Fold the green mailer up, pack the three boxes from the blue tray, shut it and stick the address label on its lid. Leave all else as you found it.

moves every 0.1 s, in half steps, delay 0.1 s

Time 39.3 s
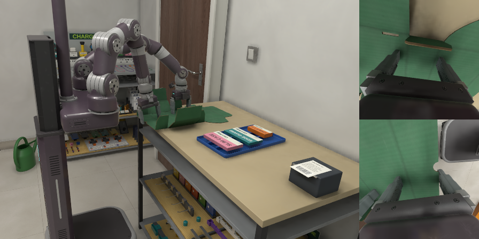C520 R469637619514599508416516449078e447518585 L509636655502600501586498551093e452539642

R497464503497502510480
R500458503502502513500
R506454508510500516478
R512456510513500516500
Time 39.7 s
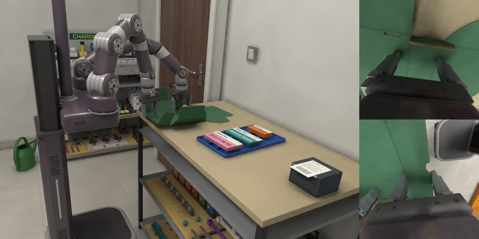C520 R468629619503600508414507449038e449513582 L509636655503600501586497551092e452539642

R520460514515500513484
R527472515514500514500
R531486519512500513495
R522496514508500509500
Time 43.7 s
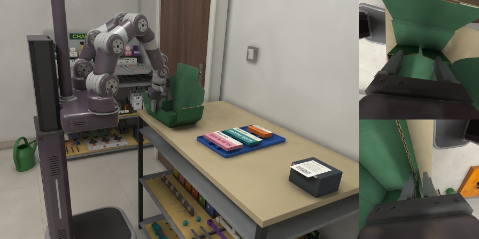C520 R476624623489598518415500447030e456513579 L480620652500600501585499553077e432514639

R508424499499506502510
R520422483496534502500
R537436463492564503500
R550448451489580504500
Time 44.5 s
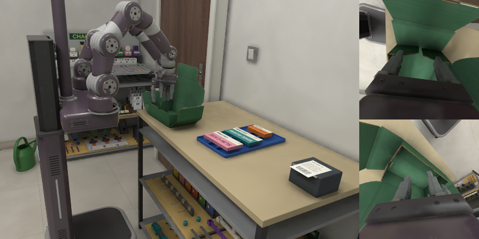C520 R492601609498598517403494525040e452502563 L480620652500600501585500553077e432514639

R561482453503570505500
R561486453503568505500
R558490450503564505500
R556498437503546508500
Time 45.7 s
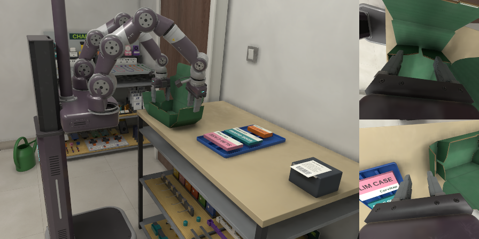C520 R522607572493595531447470579040e472509547 L480620652500600501585499553077e432514639

R497576497507500504500
R498548499
R500516500500500500500
R500502503
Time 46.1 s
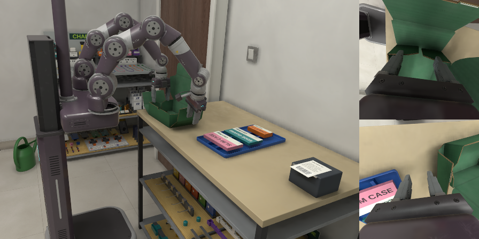C520 R521617571491593535448466578040e478515547 L480620652500600501585499553077e432514639

hold
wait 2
R502500504
R503500505
hold
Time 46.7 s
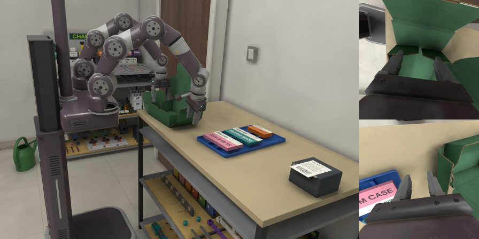C520 R521617571491593534448466578040e478515547 L480620652500600501585499553077e432514639

hold
hold
R485498530502498501510
R469494558503496503516
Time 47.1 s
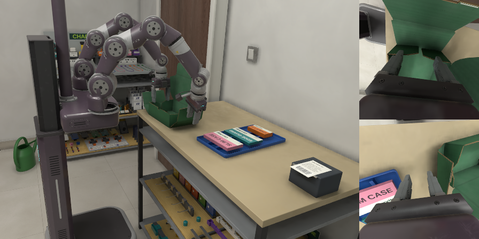C520 R520617574490593535447465578050e478514548 L480620651500600501585499553077e432514639

R463492568503496503500
R463490568506498502500
R463490568
R460492568
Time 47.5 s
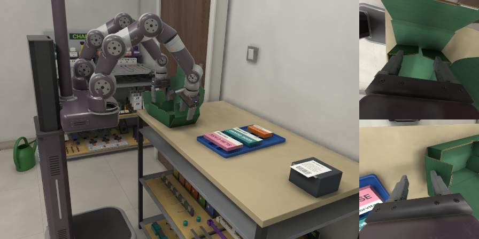C520 R512615588488592537446463576056e473512554 L480620652500600501585499553077e432514639

R459492570505500504500
R461496567509498508500
R470512556
R478530541502500501500
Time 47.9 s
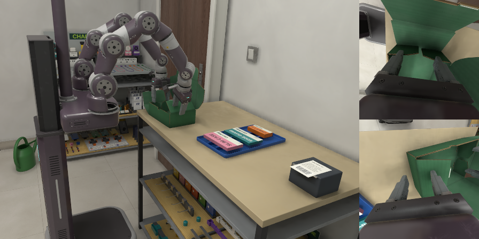C520 R503615601485590540447458574056e470511560 L480620652500600501585499553077e432514639

R486540525494502495500
R497544510485502490497
R503542497472502484500
R508538488464504480493
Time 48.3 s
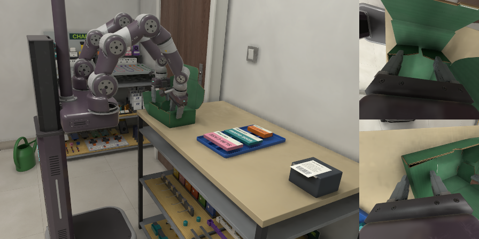C520 R501624603493595530446471579053e470514566 L480620652500600501585499553077e432514639

R510534488469504481500
R512532486476504485490
R507528485480502486500
R502524486482502484493
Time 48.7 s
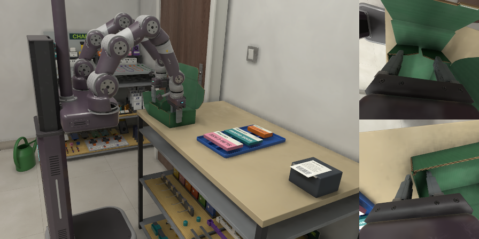C520 R503630600505599511446493584037e469515572 L480620651501600501585499553077e432514639

R500520487490502481500
R501514490498500477469
R498508496500500484500
R498504496500500494500
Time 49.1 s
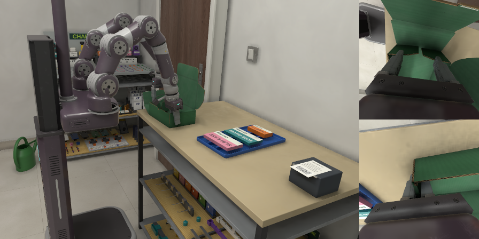C520 R503633599519598509446502584014e466515573 L480620652501600501585499553077e432514639

hold
L499516502499500502507
L496506499
L494490495499496502474
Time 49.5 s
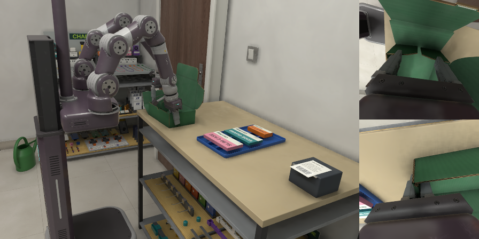C520 R503633599519598510446502584013e466515573 L480620652501600500585499553083e431513639

L503458490501488498500
L519432484502480494460
L531448466498470490460
L544476448492462488460
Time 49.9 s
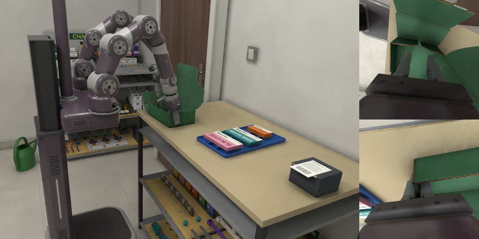C520 R503633599519598510446502584012e466515573 L484610647505600501576496565016e428509636

L550488435490458487500
L554492428489458485500
L555494423488458487500
L559494424488462487500
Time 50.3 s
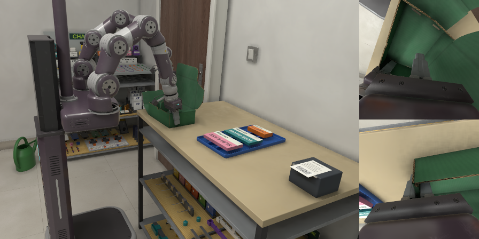C520 R503633599519598510446502584012e466515573 L496608633514599497551495586000e431510630

L569502422485476490500
L576508420482492493500
L575516425483502496500
L570518431483504496500
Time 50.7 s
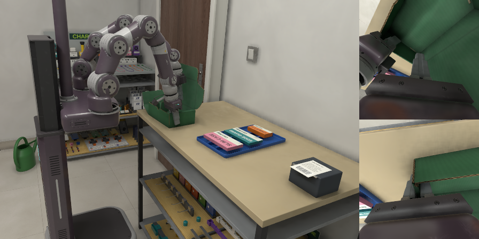C520 R503633599519598510446502584012e466515573 L511609616520597488542503591000e440518625

L547524448487502497500
L526526467
L510518482
hold
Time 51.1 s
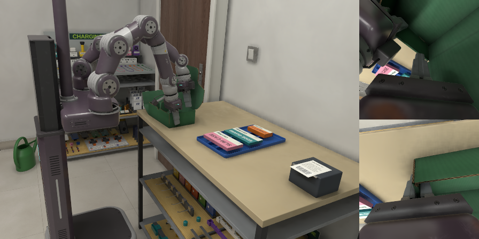C520 R503633599519598510446502584012e466515573 L519614608520596483543507590000e446525622

hold
hold
R500504497497500497504 L496512502
R498506496 L494522500
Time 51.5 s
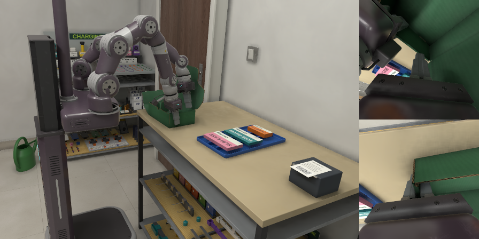C520 R503633599519598510446502584012e466515573 L518615608521596483543507590000e446525622

R498508496 L496520502501500498500
R498512496 L497514500
R498514496 L497514500
R498518496 L499518502
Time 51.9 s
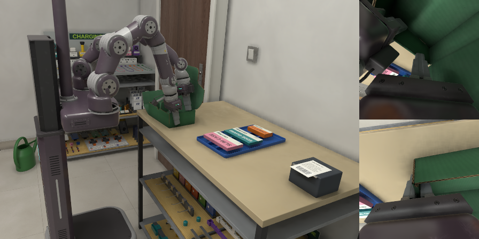C520 R503633599520598510446502584013e466515573 L518618608522596483543506590000e447526622

R498520496 L499522502
R498520496496500502504 L497526500
R498522496496498502500 L498528499
R498522496 L498530499
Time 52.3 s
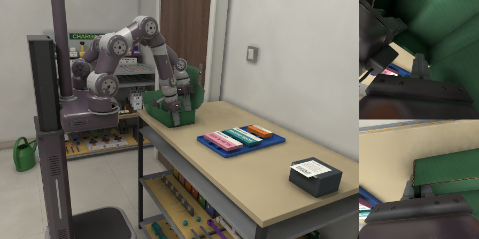C520 R502634599519598511446501584014e467516573 L518619608522596483543506590000e447527622

R500520494 L498530499
R500520494 L498532499
R501520496
R501518496
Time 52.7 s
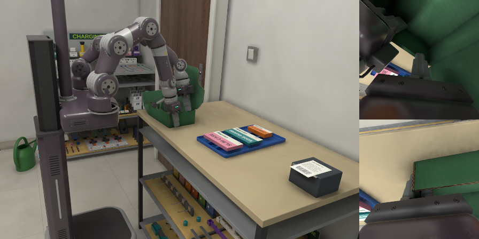C520 R502636599519598511446501584014e468517574 L518619608523596483543506590000e447527622

hold
hold
R503514497494500500490 L495494506
L484458518502496504530
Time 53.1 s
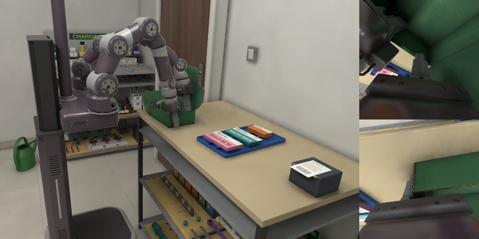C520 R502636599519598510446502584013e467517574 L517618609522596483543506590000e446526623

L464436543502478504500
L439438566500460506500
L423452579502452507500
L416462583503450508510
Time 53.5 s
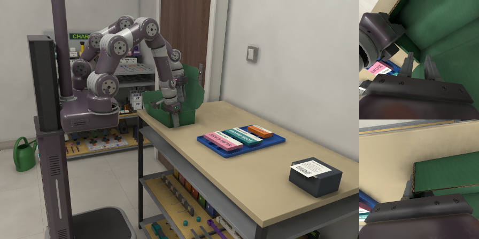C520 R502636599519598510446502584013e467517574 L506606621522597489520507598030e434513627

L418476580502458507500
L425488573498466506500
L426492568496470505500
L427494567496472505500
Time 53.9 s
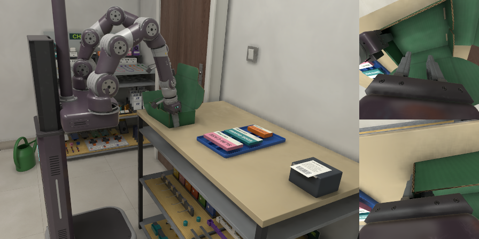C520 R502636599519598510446502584013e467517574 L489602636522597494492508599040e421505632

L429496565498472506500
L431496565498470506500
L433496566496470505500
R503514497 L434498568496472505500
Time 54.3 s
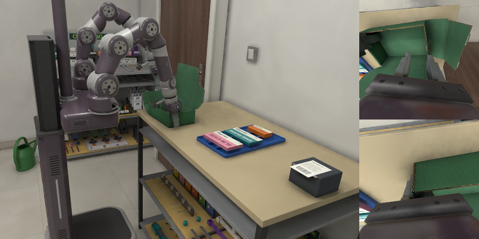C520 R502636599519598510446502584013e468517574 L474601650520598495471511595040e411501636

L439502574492478503500
L444506581489482501500
L447508586487486500500
L450510586487486500500
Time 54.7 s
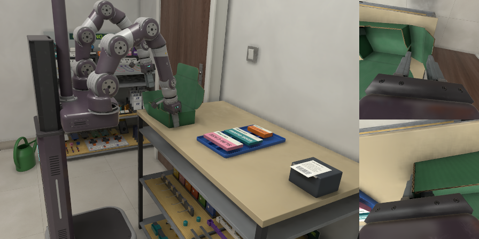C520 R502636599519598510446502584013e468517574 L461602667521597489458519589040e406501643

L455512577486486498500
L461518561486488498500
L475536536485494495500
L488556514485498493500
